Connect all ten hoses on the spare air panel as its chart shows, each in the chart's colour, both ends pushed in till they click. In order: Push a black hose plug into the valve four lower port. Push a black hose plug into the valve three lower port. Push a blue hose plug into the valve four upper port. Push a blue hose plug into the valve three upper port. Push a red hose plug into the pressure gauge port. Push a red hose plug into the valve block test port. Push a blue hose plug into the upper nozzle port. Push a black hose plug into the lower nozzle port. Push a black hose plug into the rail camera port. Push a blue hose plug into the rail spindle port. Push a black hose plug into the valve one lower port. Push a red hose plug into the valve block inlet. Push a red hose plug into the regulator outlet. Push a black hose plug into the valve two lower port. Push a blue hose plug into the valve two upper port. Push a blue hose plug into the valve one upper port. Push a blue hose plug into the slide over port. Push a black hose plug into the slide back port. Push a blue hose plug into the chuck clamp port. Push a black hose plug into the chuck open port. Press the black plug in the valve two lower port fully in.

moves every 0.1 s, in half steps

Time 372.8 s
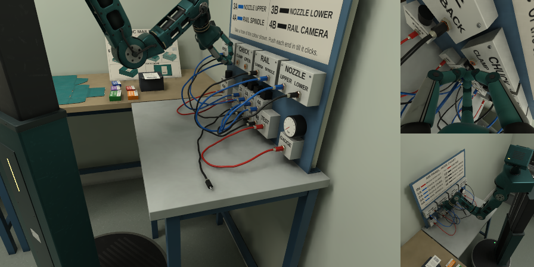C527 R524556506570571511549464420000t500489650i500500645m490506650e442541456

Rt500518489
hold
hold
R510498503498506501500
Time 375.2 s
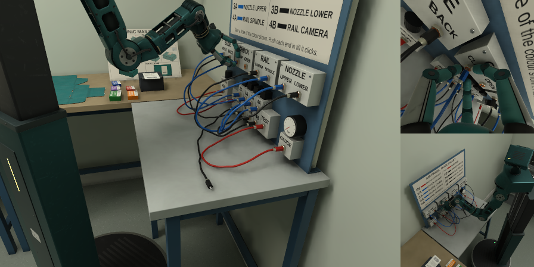C527 R528556507581557513541460418028t500478653i520511653m481511653e438543454

R493510498507490462500m501500500
R493512498508490464500
R492512496506490465500i499499500
R492514496506490465500i495497499
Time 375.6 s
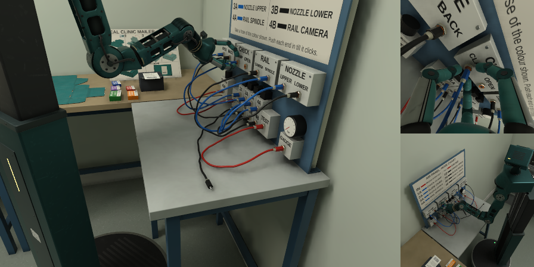C527 R527558507592533521536454419030t500479652i523514654m481511653e427546447

R493512498507490462500
R493512498506490465500i496498499
R495506496504494479500
hold
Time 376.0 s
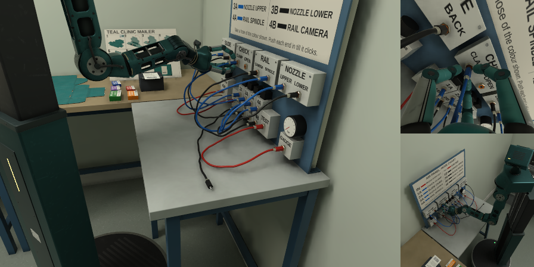C527 R526559506595514527530450419026t500479652i519511653m482511653e420547443

hold
Rt500502501i497498500m503498500
Rt500504501i495497500m505497500
Rt500505500i495497500m505497500
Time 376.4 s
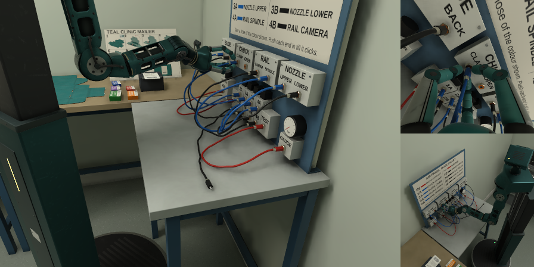C527 R526559506595514527531450419019t500481653i516509653m485509653e420547443

R500500500t500506500i495497500m505497500
Rt500506500i495497500m505497500
Rt500506500i495497500m501499500
Ri494497499m500500499
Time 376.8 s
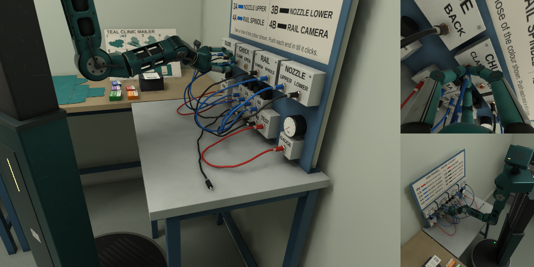C527 R526559506595514527531450419010t500487654i512507654m487507654e420547443

Rt500513493i484491490m517490489
Rt500522486i473484478m530483478
Rt500524484i470483475m532482476
hold
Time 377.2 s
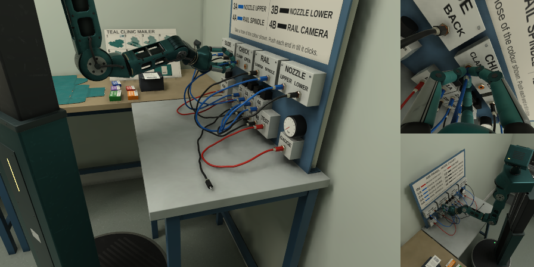C527 R526559506595514527531450419006t500489652i510506652m489506652e420547443

Ri471484477m530483477
hold
hold
R501500502500504500500
R504500505498510501500
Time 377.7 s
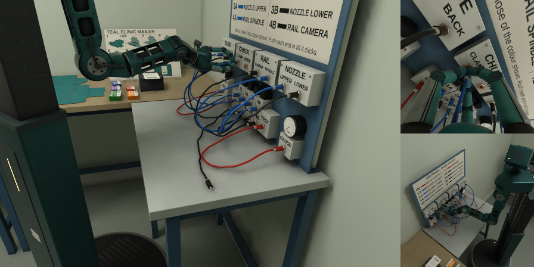C527 R526559507596514525529450418006t500489652i510506652m489506652e420547443

R509498506
R516500505t500524484i470483474m532482475
R525500506t500527481i466481470m535480470
R532500509t500530479i464480466m537478466
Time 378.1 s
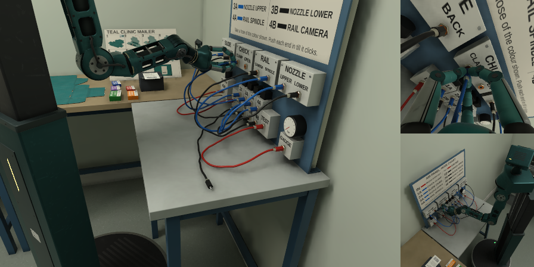C527 R527559507596515523527450418006t500489652i509505652m489506652e421547444

R534500509t500531478i463479464m539478464
R537500510t500531477m538478464
hold
hold
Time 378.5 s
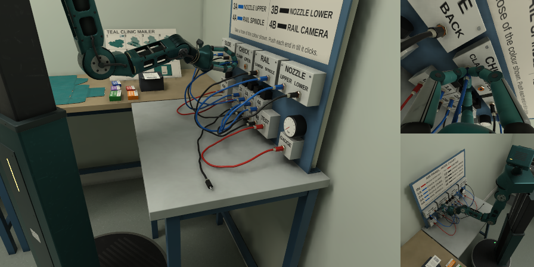C527 R528559507596515523528450418006t500490651i509505651m489506652e423547445

hold
hold
R518500504
R508500501
R500500500
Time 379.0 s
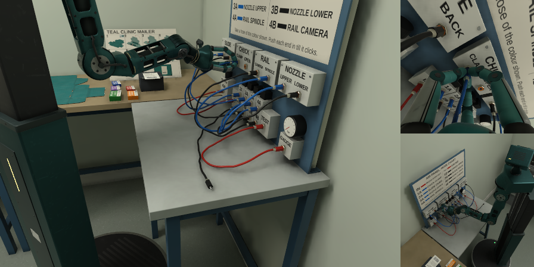C527 R528559507596515523527450418006t500489651i509505652m489506652e422547444

R493500498
R493500498
Rt500526482i468481471m534480471
Rt500525483i469482473m533481473
